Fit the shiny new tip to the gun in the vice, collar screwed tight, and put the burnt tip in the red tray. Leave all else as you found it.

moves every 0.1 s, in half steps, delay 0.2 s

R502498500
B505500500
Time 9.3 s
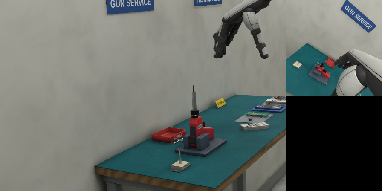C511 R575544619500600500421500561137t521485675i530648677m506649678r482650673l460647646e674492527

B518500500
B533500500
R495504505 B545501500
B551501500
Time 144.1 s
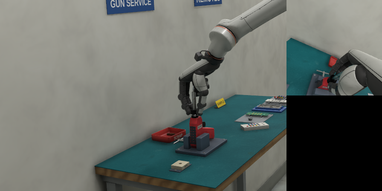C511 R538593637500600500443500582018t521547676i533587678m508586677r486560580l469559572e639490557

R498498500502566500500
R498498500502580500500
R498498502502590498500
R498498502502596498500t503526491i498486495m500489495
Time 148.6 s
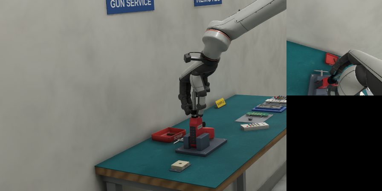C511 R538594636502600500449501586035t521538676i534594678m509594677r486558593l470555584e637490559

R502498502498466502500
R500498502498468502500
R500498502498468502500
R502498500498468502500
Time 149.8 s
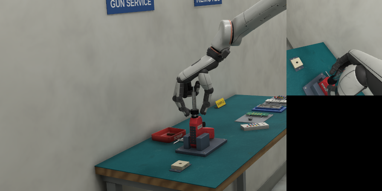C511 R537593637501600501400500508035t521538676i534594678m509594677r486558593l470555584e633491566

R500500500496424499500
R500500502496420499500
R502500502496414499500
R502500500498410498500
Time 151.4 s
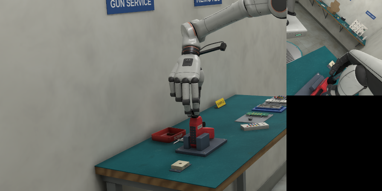C511 R537593637500600500468500405026t521543677i534588678m509591678r486558593l470555584e608505594

Rt501513497i499494499m500495498r500500498l501501498
R502498500500504500500t502522493i498490496m500492496r500500496l501501496
R502498498500510500500t503526491i498487495m499490495
R502498498500530500500t503527491i498486495m499489495r500500496l501501496
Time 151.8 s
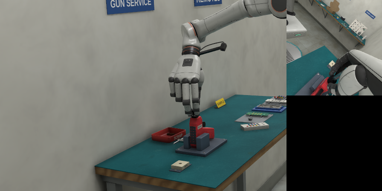C511 R537593637501600500466500406020t521546676i534586678m509587677r486558591l470556582e608505594

R502496498500552500500t504528491i498486496m499488496r500500496l501501497
R502496498500572502500t504529490i497485496m500488496r500500496l501501497
R502496498502586502500r500501496l500501497
R502496498504588501500t504527491i497487496m500490496r499501496l500500497
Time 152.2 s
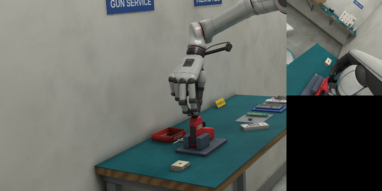C511 R537594637502600499442500419018t520546676i534585678m508586677r486558587l471557578e612502591

R502498498504586501500t504524492i498489496m500491496r499501496l500501497
R502498498505584503500t503521493i498491496m500493497r499501496l500501497
R502498498504580501500t503518495i498492497m500494498
R502496498504572501500t503517495m499495498r500502498l500501498
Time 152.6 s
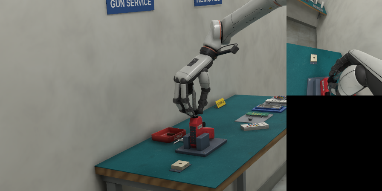C511 R537594637501600499403501478019t520546676i534585678m509586677r486559582l470558574e627493574

R502498498504562501500t503519494i498491497m499493497
R502498498504554501500i498490497r500502499
R502498500504550499500t503520494
R500498500504544499500t504522493i498489496m500492497
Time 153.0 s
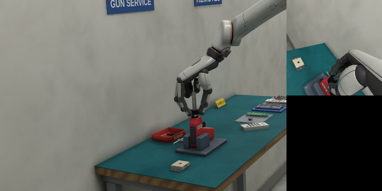C511 R537594637500600499404501526019t520546676i533586678m508586677r486560580l469559572e635491563

R500498500502538500500i498488496
R502498500502534500500
R502498500502534500500t503523493
R500498500502532500500
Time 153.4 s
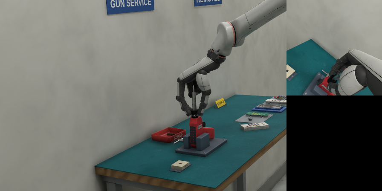C511 R537594637500600499414501551019t521546676i534586678m508586677r486561580l469559572e637490560

R500498500502532498500
R500498500502534498500t503522493
R500498500500536500500
R502498500500538500500
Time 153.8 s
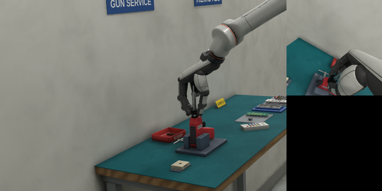C511 R537594637500600500429500571019t521546676i534586678m508586677r486561580l469559572e639490558

R502498500500544498500t504521493i498489496
R502498500500554498500t504520494i498489497m500492497
R502498500502566498500
R500498500502582498500t503520494
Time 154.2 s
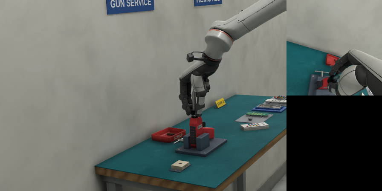C511 R537594637500600499460501592019t521546676i534586678m509587677r486561580l469559572e637490559

R500498502502592498500m500493497
R500498502500598498500t502518494i498490496
R500498502500602498500i498491497m500495498
R502498502499604496500t502517495i498492497
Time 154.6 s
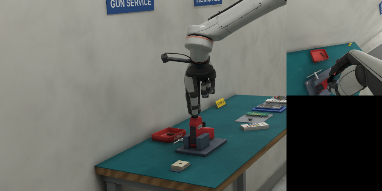C511 R537594637499600500525500597019t521546677i534585678m509586677r486561580l469559572e623492564

R502498502497606496500t503518495
R502498502498606498500t503520494i498491497m499494498
R502498502498606500500
R502498500498606500500
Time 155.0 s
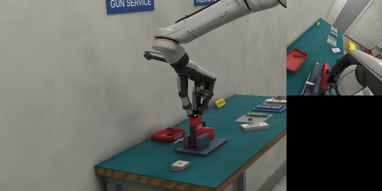C511 R537594637500600501587499550019t520545676i533585678m509586677r486561580l469559572e601501574

R504498499496608501500
R504498499496608501500
R504498499496606503500
R502498500498602502500
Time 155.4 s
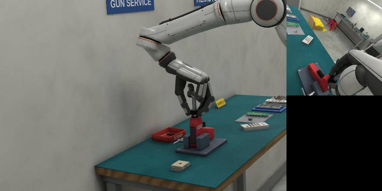C511 R537594637501600502596499472019t520546676i533585678m508586677r486561580l469559572e590513587

R502498500498596502500
R502496500496576503500
R502496500497552505500
R502498498499526504500
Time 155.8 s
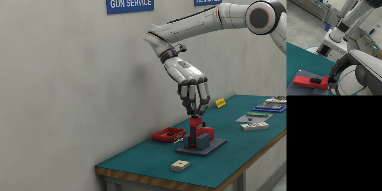C511 R537594637502600501557499418019t520546676i533585678m508586677r486561580l469559572e592516596

R502496498499510504500
hold
hold
Rt503514496i499493498m500495498
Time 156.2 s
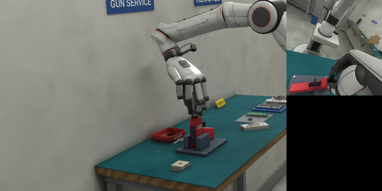C511 R537594637501600500546499411019t520546676i533585678m508586677r486561580l469559572e594516597

R502498498500498502500t501505499i500498499m500498499
R502498498500496502500t500499500i500501500m500501500
R502496498500490500500t500499500i500501500m500502500
R502498500500472500500t500499500i500502500m500502500
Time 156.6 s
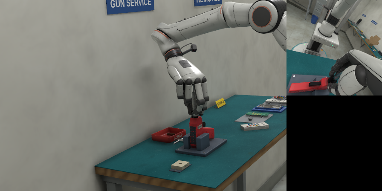C511 R537594637500600500547500412021t521544677i534586678m508587677r486561580l469559572e594515597

R500498500500452500500t500499500i500502500m500503500
R500498498500430500500t500495500i500506500m500505500r500499502l500499502
R502500498500410500500t500494499i500506500m500505500r500498506
R502500498500398498500t500496500r500498505l501497507
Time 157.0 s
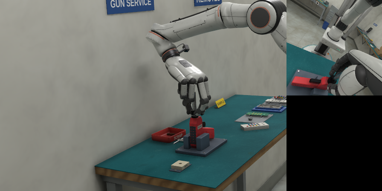C511 R537594637499600500575500433027t521542677i534590678m508590677r486561580l469559572e591516594

R502498498502394498500m501502500r500498509l501498504
R502498498502392498500t501501500l501498508
R502498498500392498500r500499507
R502498500500392498500r500500503l501499505
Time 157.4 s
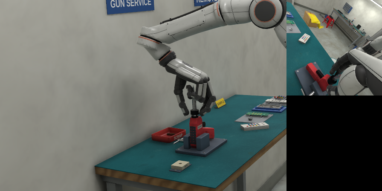C511 R537594637500600499600500505035t521538677i534594678m509594677r486558589l469556579e593508582

R502498500502392500500r500500503
R502496498502394502500l500500502
R504496497500396502500l500500501
R504498497500398502500
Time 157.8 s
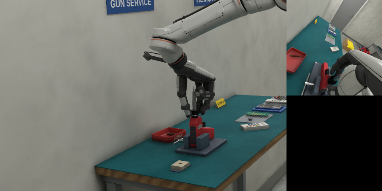C511 R537594637501600499564500576034t521539676i534594678m509594677r486557594l470555584e609497570

R504498497500400502500
R504498497500402502500
R504498497501408504500
R502498498501422504500
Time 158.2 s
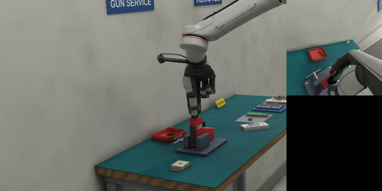C511 R537594637502600499494501600034t521539676i534594678m509594677r486557594l470555585e629491562

R502496500501434504500
R502498502501444504500
R504498501498456502500
R502498502498462502500
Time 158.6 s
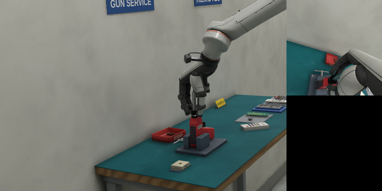C511 R537594637501600500444501583034t522539676i534594678m509594677r486557594l470555585e638490558

R502498502498466502500
R502498502500468502500
R502498502500468502500
R502500500498468502500
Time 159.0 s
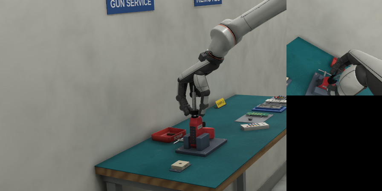C511 R537594637502600500424501565034t522539676i534594678m509594677r486557594l470555585e639490558

R502500500498468502500
R500500500498466502500
R500498502498462502500
R502498502498456500500
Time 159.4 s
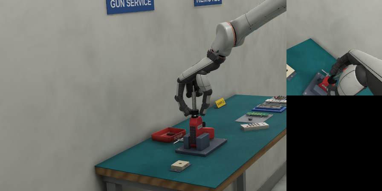C511 R537594637501600501410501544034t522539676i534594678m509594677r486557594l470555585e637490560

R502498500498452500500
R500498502498446502500
R500500502496438501500
R502500502496432501500
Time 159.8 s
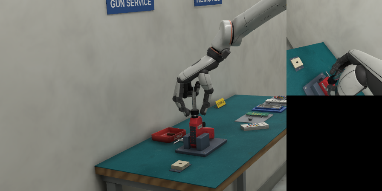C511 R537593637500600501400500508034t522539676i534594678m509594677r486557594l470555585e633491566

R502500502498426500500
R502500502498420498500
R500502500496414499500
R500502500496410499500
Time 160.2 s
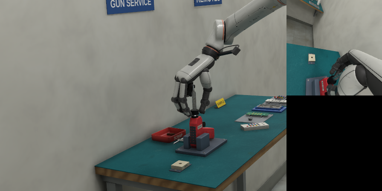C511 R537593637500600502411501454034t522539676i534594678m509594677r486557594l470555585e624495579

R502500500497414496500
R502500500497426496500
R502500500497444496500
R502500500497470496500
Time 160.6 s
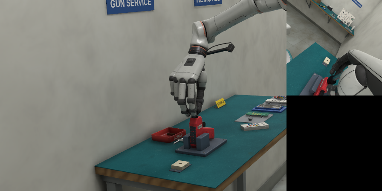C511 R537593637499600501456500410034t522539676i534594678m509594677r486557594l470555585e612503592

hold
hold
hold
hold
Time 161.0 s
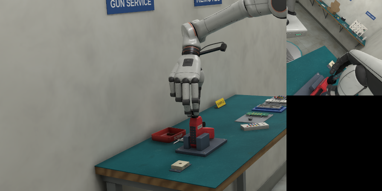C511 R537593637500600500468500405034t522539676i534594678m509594677r486557594l470555585e608505594

Rt500501500i500498500m500498500
Rt500504500i500496500m500496500
R502500500i500496500
Ri500495500m500496500
R502500500500502500500t500503500i500495500m500496500
Rt500503500m500496500
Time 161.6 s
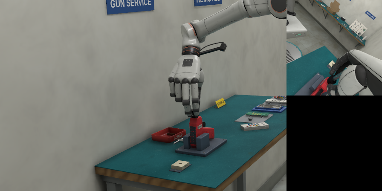C511 R537594637500600500468500405027t522542676i534590678m509591677r486557594l470555585e608506594

R502498498500504500500t500499500i499500500
R502498498500510500500t500507498i499496499m500498499r500500498l501500499
R502498500500530500500t501518495i498491497m499494497r500500496l501501496
R502498500500552500500t502522493i499489496m499492496r500500496
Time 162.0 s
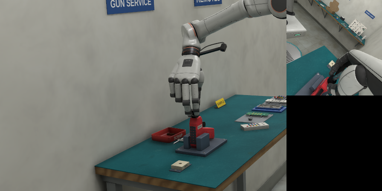C511 R537594637501600500465500406024t522543677i533588678m509587678r486557594l470555585e609505594

R504498497502572502500t503522493r500500496l501501496
R502496498502584502500t504523492i498488496m500491496r500500496l501501496
R502496498502590502500t505526491i497487496m500490496r500500496
R502496498502588502500m500489496r500501496l500501497
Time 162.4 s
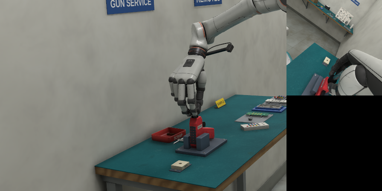C511 R537594637502600500430501429019t520546675i534586677m508586676r486557589l470556580e618498586

R501496496505582503500t505527491i497485496m499488496r500501496l500501497
R501496496505578503500i498485495r499501496l500501497
R502496498504570501500
R502498498504564501500i498486495m500489495r499501497l500501497
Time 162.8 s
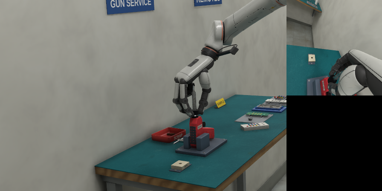C511 R537594637502600499402501478019t521546676i533586678m509586677r486558585l470558576e627493574

R502498498504556499500
R502498498504548499500t505525492i497487496m500491496r500502498l500501498
R500498498504542499500
R502498498502538500500
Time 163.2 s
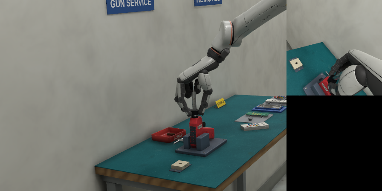C511 R538594637501600499404501526018t520546676i534586678m508585677r486559581l469559573e634491563

R502498498502534500500t505524492i498488495r500502499
R500498498502534500500t504523492m500491496
R500498498502532500500t504522493i498488496
R500498498502532498500t505524492i497487496
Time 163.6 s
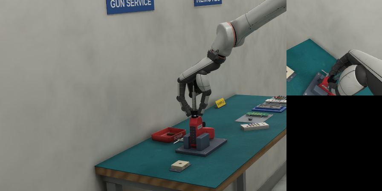C511 R538594637500600499418501557018t521546676i534586678m508586677r486561580l469559572e638490558

R500498498502532498500t505527490i497486495m500489495
R500498498502534498500t505526491i497485495
R500498498502538498500
R500498500502544498500
